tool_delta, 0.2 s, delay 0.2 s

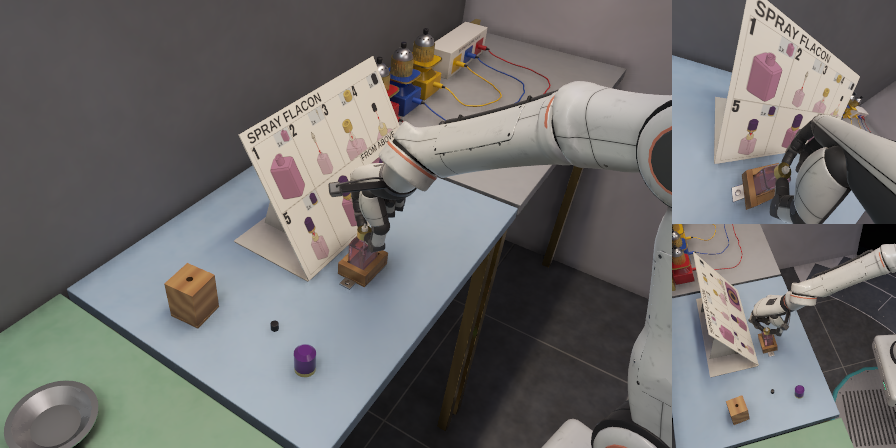R 75 719 853, 0 100 0, -21 0 98, 9, tips 23 44 155, 26 85 157, 9 63 99, -14 58 89, -31 58 80. Camera 800, 2 63 78, 100 -2 0

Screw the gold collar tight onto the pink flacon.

R500500500500500500508t499495500i501505500m500500500r500500500l501500499
